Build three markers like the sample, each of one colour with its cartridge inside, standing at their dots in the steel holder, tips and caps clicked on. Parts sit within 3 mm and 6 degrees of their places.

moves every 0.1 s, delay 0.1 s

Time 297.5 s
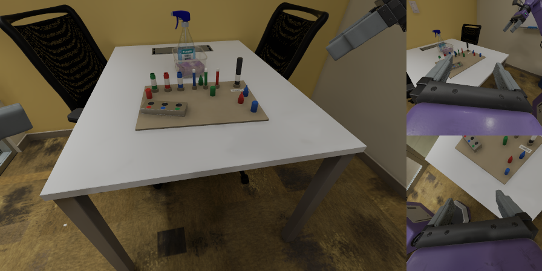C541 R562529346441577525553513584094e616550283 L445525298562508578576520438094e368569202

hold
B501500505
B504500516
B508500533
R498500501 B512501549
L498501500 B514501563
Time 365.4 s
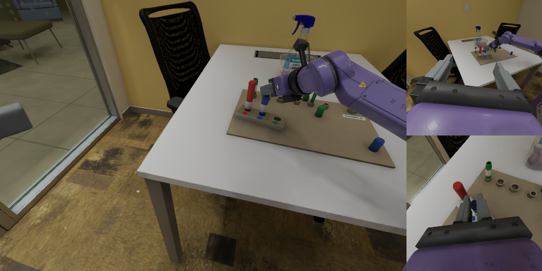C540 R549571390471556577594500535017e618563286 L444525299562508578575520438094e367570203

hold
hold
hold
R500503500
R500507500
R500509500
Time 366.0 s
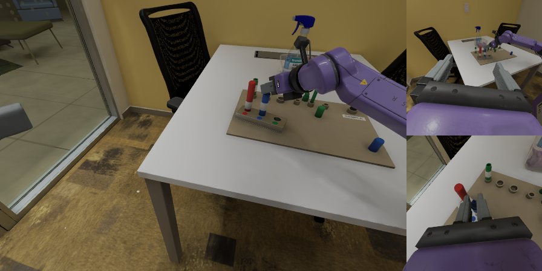C540 R549571390471556577594500535017e618563286 L444526300562508578575520438094e367570204

R500509500
R500507500
hold
hold
hold
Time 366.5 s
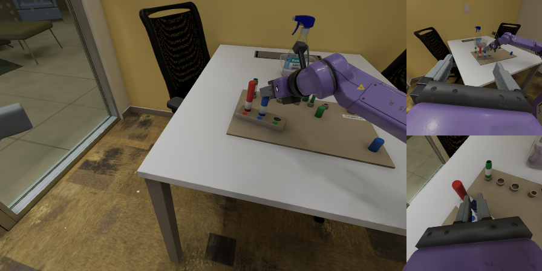C540 R549574390471556578594500535017e618564286 L444526299562508578575520438094e367570204

hold
R500502500500500500526
hold
hold
hold
R502498497
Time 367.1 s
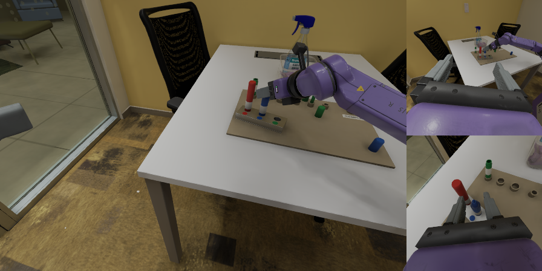C540 R549575390471556578594500535043e618564286 L444526300562508578575520438094e367570204

R505495491500501500500
R511494486500503500500
R517495482500505500500
R526497478499509500500
R536499473499513500500
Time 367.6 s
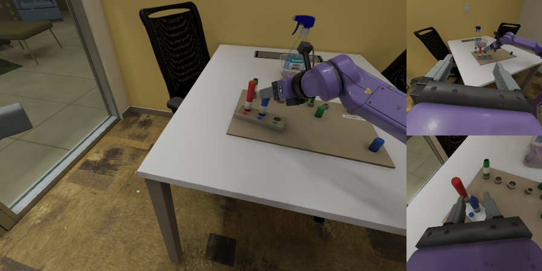C540 R552573386473556579595500532043e621568282 L444526300562508578575520438094e367570204

R547500467499518499500
R555501461499521499500
R560502457499523499500
R563503455499524500500
R563502456499525500500
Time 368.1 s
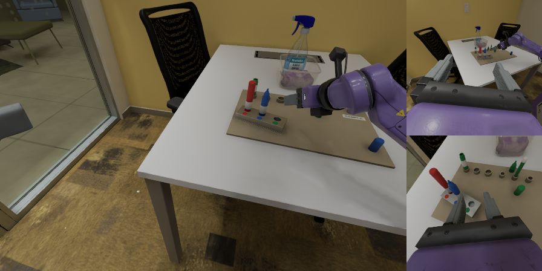C540 R571573372493556582600500509043e626583271 L444526300562508578575520438094e367570204

R561502457498524500500
R559503460498523500500e502526471
R556506463498522500500
R556510468498521500500
R555513473498520500500
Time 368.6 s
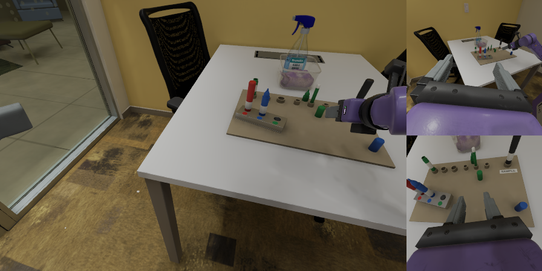C540 R594574356518557580598500478043e626595260 L444526300562508578575520438094e367570204

R555516478499519500500
R554520482499518500500
R548520485499515500500
R538517489499512499500
R525511493499508499500
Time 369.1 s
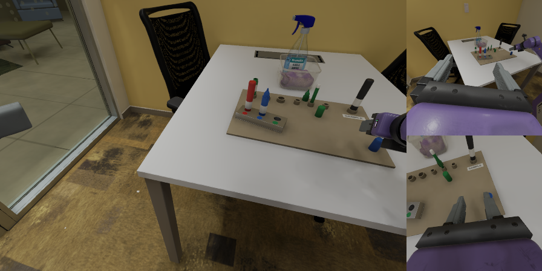C541 R616586352534559574591501458043e627608253 L446530300561508579577520439094e370575203

R515506496
R507503498500503500500
hold
R501501500
hold
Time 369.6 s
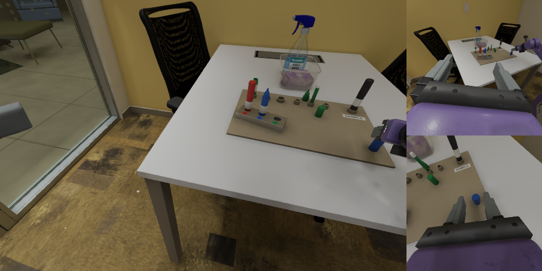C541 R621588350539559571588500452043e627608252 L446530300561508579577520439094e370575203

hold
R503505504
R505510507
R508516512
R509519515
R509519515
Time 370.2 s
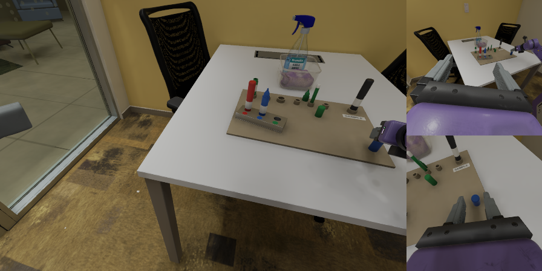C541 R622591353539559571588500452043e626610252 L446530300561508579577520439094e370575203

R507516513
R505511508
hold
hold
hold
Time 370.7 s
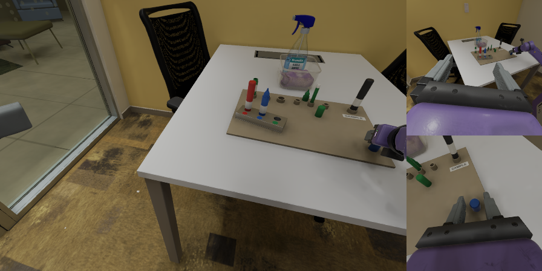C541 R625596357539559571588500452043e626611252 L446530300561508579577520439094e370575202

hold
R500500500500500500460
R500500500500500500460
R500500500500500500474
hold
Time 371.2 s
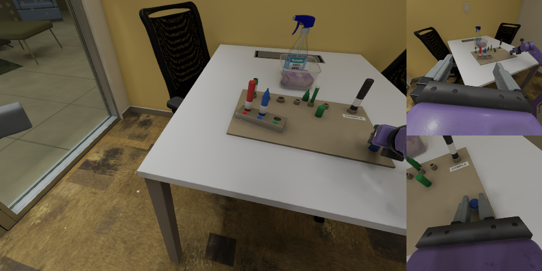C541 R625596357539559571588500452022e626611252 L446530300561508579577520439094e370575203

R499496500
R498489500
R494483503500498500500
R489480506500496500500
R480480511500493500500
R470481516500490500500
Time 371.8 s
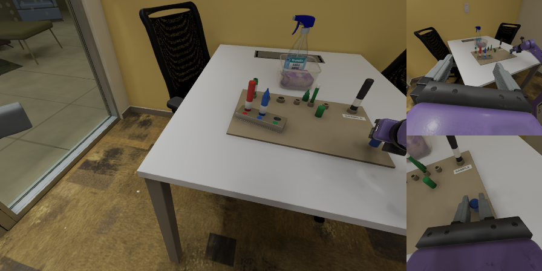C540 R621586354538559572588500453022e624603251 L444525300562508578575520438094e367570204

R459480521500486500500
R449478526500483500500
R442476529500480500500
R439474531500479500500
R437474532500479500500
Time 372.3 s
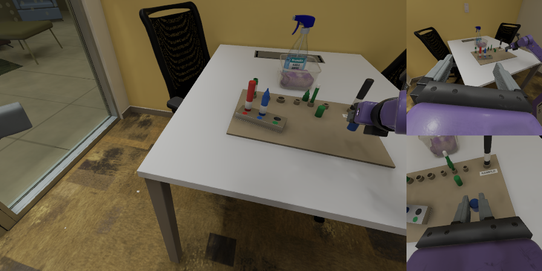C540 R602577364521559578596500474022e626593263 L444525300562508578576520438094e367570204

R437474532501479500500
R436474531501479500500
R436474530501478501500
R436473530501478501500
R437473530500478501500
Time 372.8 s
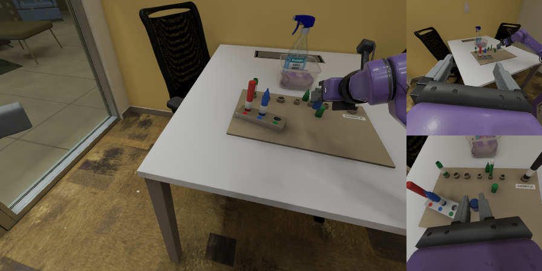C541 R578572380497559581600500504022e627581280 L446530300561508579577520439094e370575202

R438474530501479500500
R439474529501479501500
R444477526501481501500
R452481522501483501500
R464490516501488501500
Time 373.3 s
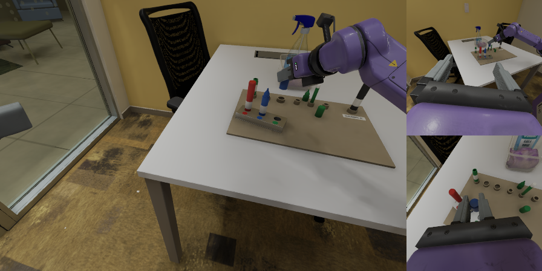C541 R555563390476559577595500530022e619564290 L446530300561508579577520439094e370575202

R477501511501492501500
R487507506500495500500
R494507503
R498504501500499500500
hold
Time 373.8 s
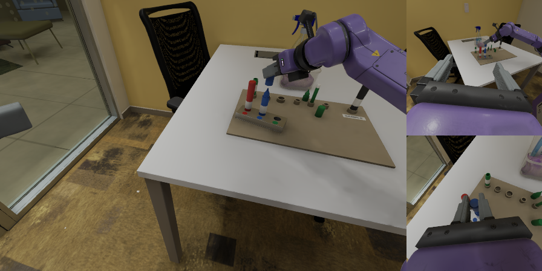C541 R549564393470559575593500537022e616562293 L446530300561508579577520439094e370575202

hold
hold
R500504500
R500509500
R500516500
R500520500
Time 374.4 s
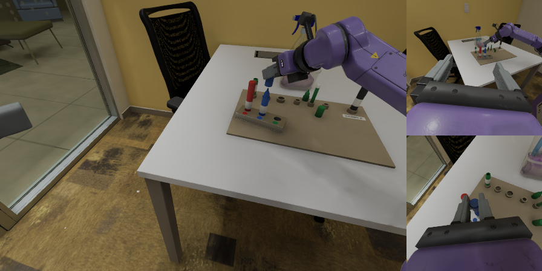C540 R549560391472559576594500535022e615558289 L444525300562508578575520438094e367570204

R500522499
R500521499
R500520499
R500517500
R500512500
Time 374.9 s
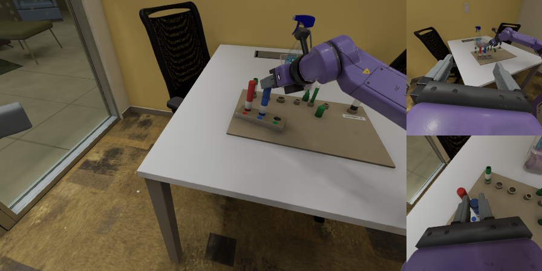C541 R549573393470558575593500537022e619566291 L446530300561508579577520439094e370575202

R501510500
hold
R500508502
R500503502
R500499502
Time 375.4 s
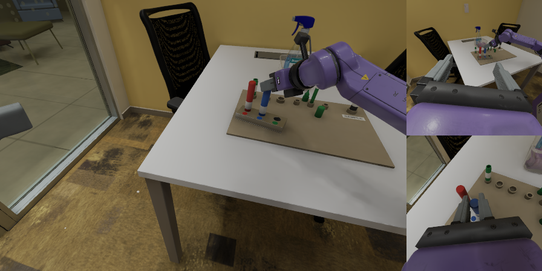C540 R549569391472557577594500535022e617562288 L444525300562508578575521438094e367570204

R500494502
R500490502
hold
R500492500
R500497500
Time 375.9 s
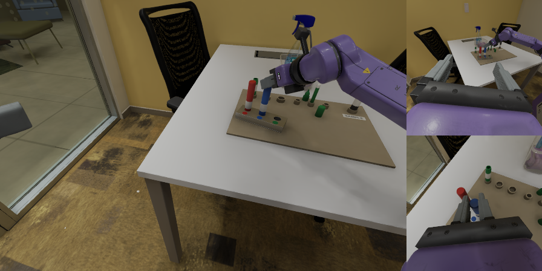C541 R549571393470559575593500537022e618565292 L446530300561508579577520439094e370575202

hold
hold
R500503500
R500506500
R500509500
R500510500
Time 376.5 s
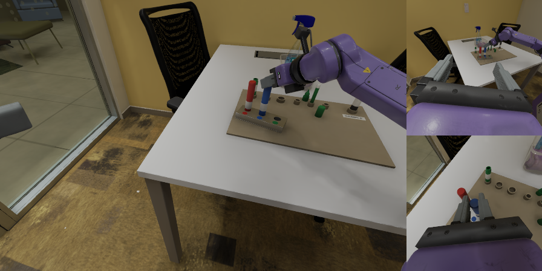C540 R549567391472559576594500535022e616560288 L444525300562508578575520438094e367570204

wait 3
R500502501
hold
hold
R500502501500500500520
hold
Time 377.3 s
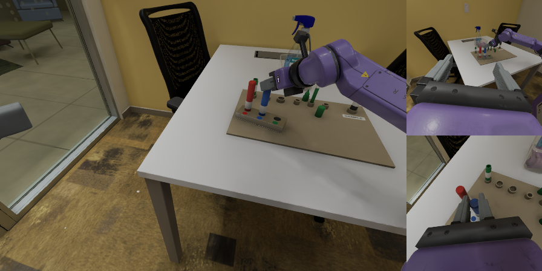C540 R549569391472558576594500535022e616561288 L444525300562508578575520438094e367570204

hold
R500500500
R500495500
R500489500
R501480505500499500500
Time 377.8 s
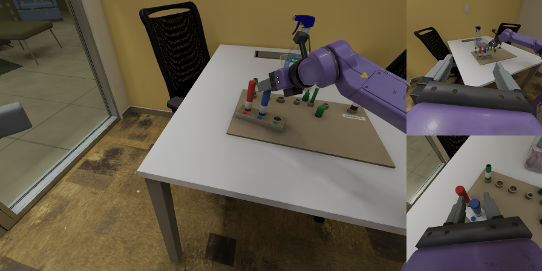C541 R549573393470558575593500537042e618566292 L446530300561508579577520439094e370575203

R503472512500498500500
R507475523501497500500
R510486534502496501500
R512501542502495501500
R513511547503495501500
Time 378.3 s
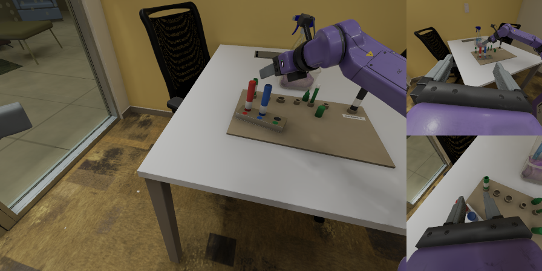C540 R552561400468558575592500539042e612556292 L444525300562508578576520438094e367570204

R512518548503495501500
R509523546503496501500
R504526543502497501500
R499529539502498501500
R496528533
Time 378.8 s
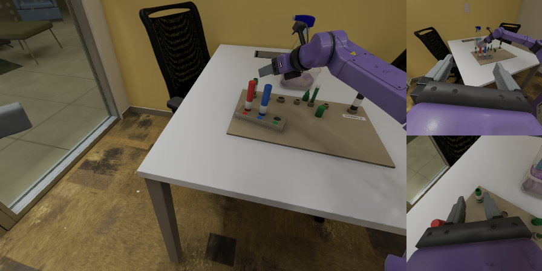C541 R554574420462555574589500546042e607562304 L446530300561508579577520439094e370575202

R494524524501499500500
R495517515
R497510508
R498505504
hold
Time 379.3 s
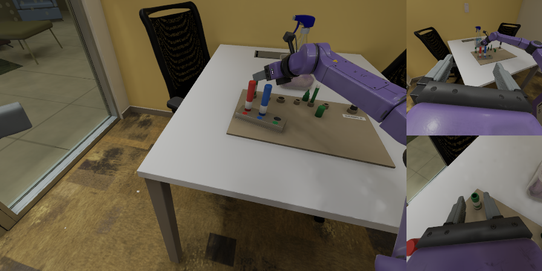C541 R552581427461555574588500547042e603563308 L446530300561508579577520439094e370575202

hold
hold
R498505504
R496510508
R493516513
R492520516
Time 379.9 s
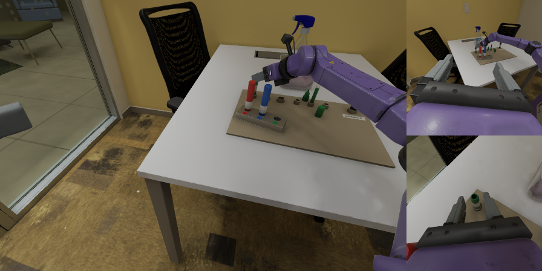C540 R552580425462555575589500545042e601560305 L445527298562508578576520438094e368571202

R492519515
R494517513
R496511508
hold
hold
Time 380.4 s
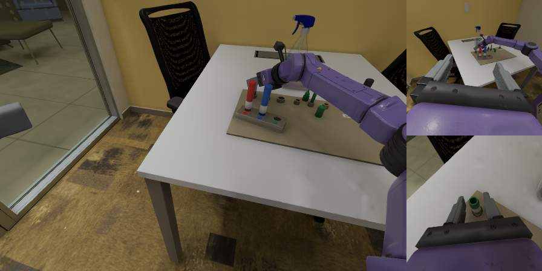C541 R549589433461555574588500547042e597566313 L446530300561508579577520439094e370575202

hold
hold
R500500500500500500460
R500499500500500500460
R500499500500500500468
hold
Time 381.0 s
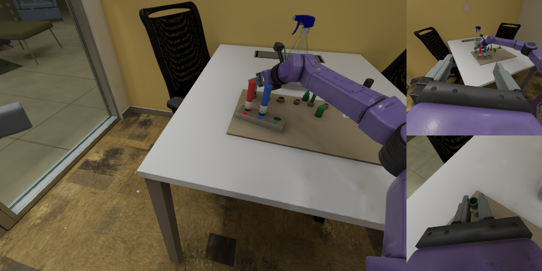C541 R549590433461555574588500547021e596566313 L446530300561508579577520439094e370575202

R500496500
R500489500
R500476499
R501462498
R502450493
R503441486
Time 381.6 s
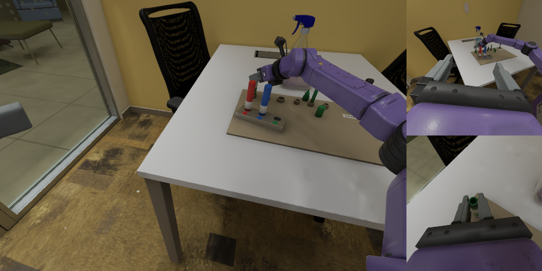C541 R549584433461555574588500547021e596564313 L446530300561508579577520439094e370575202

R505440476500501500500
R508443465500502500500
R510452454
R512461446500502500500
R514472440499502500500
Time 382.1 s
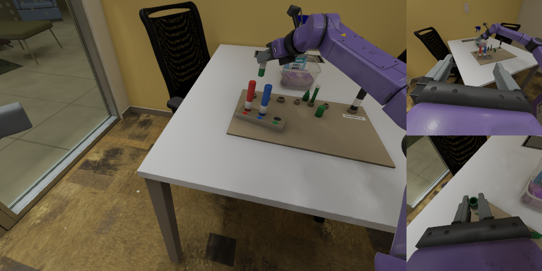C541 R551560422462554575589499545021e603556304 L446530300561508579577520439094e370575202

R514481437499502500500
R514492437499502500500
R513504439499502500500
R512518446499502500500
R509530456
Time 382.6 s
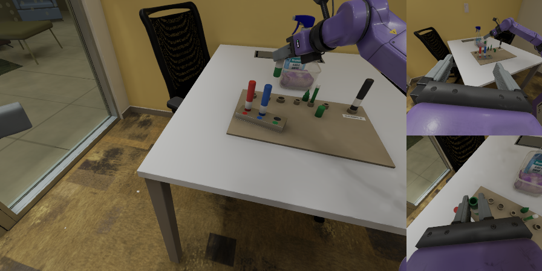C540 R557550395466554577592500540021e616557287 L444525300562508578575520438094e367570204

R506539468499501500500
R504545479
R502547488
R501546494
R500542497
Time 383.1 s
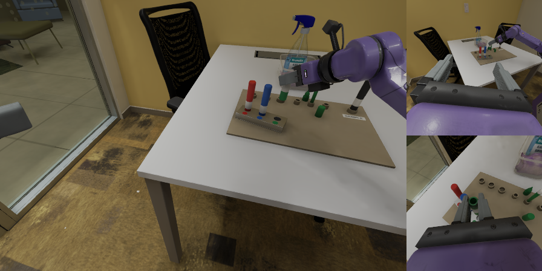C541 R560570387466555576591500541021e625576283 L446530300561508579577520439094e370575203

R500534499
R500524499
R500514500
R500506500
hold
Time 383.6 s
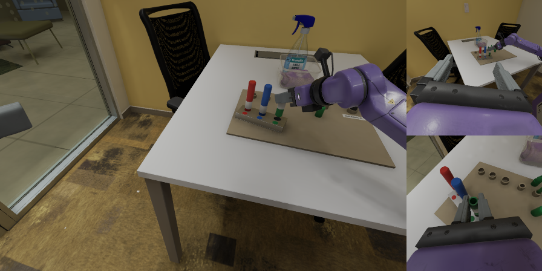C541 R560581387466555576591500541021e626580281 L446530300561508579577520439094e370575202

hold
hold
R500504500
R500508500
R500513500
R500516500
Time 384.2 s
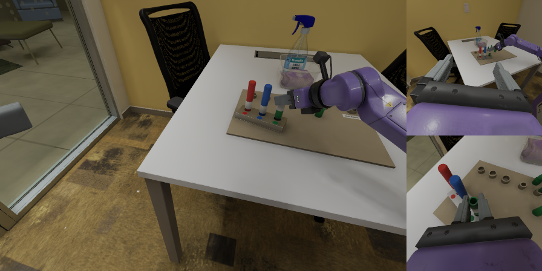C541 R560583387466555576591500541021e626581281 L446530300561508579577520439094e370575203

R500517500
R500516500
R500512499
hold
hold
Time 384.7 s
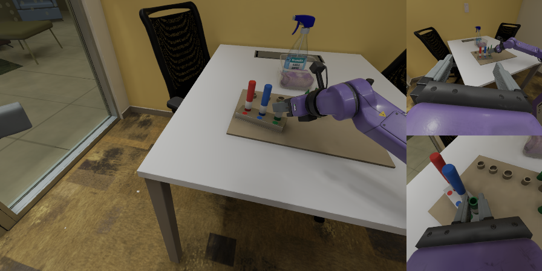C541 R560589387466555576591500541021e626583280 L446530300561508579577520439094e370575202

hold
R500500500500500500515
hold
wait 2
R500499500
R502493497
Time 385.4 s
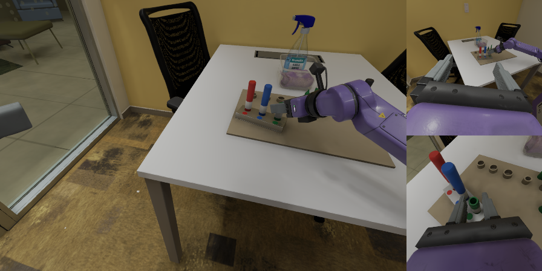C541 R560589386466555576591500541036e627583280 L446530300561508579577520439094e370575202

R505485494500501500500
R512475492500503500500
R520468493500506500500
R529469502500511500500
R537474511500515500500
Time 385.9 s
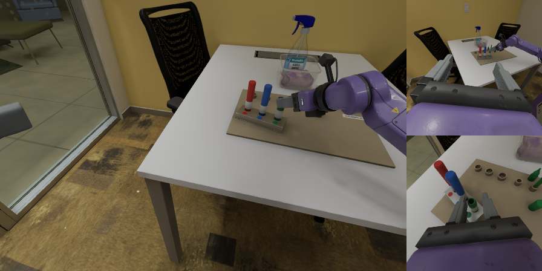C540 R565575382471555579594500534036e625578275 L444525300562508578575520438094e367570204

R543482522499519500500
R548487529499522500500
R552489533499524500500
R554490534500525500500
R553490533500524499500
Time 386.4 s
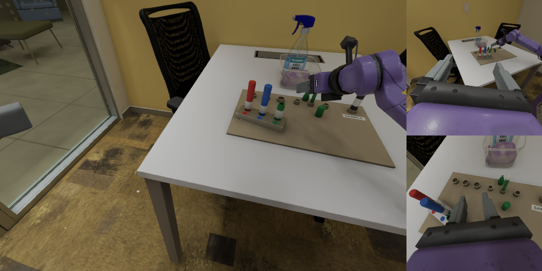C541 R583574395492556583600501509036e625577283 L446530300561508579577520439094e370575202

R550491531500523499500
R543494527500520499500
R534497523500516500500
R523502519500511500500
R514505515
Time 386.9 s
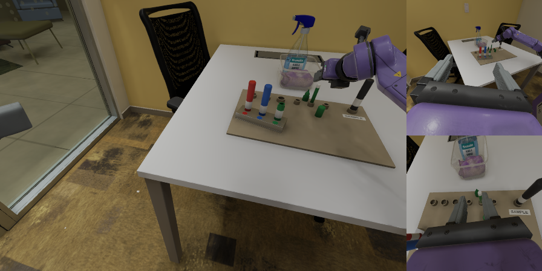C541 R599572406514556582599500483036e622570288 L446530300561508579577520439094e370575202

R507507510
R503505506
R502503503
hold
hold
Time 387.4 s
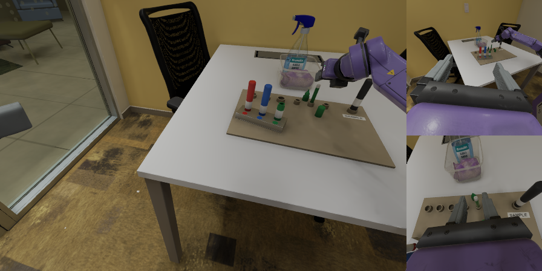C541 R601574409516556581598500481036e621569289 L446530300561508579577520439094e370575202

hold
R501505504
R502510509
R503516514
R504519517
R504518517
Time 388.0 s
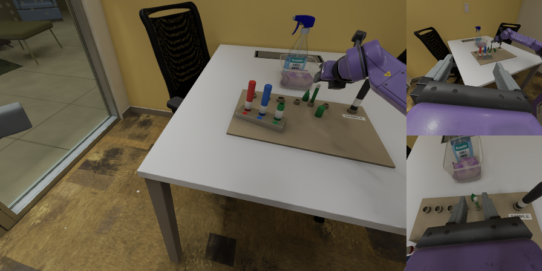C540 R602572408517556581598500479036e618563287 L444525300562508578575520438094e367570204

R503516514
R502511509
hold
hold
hold
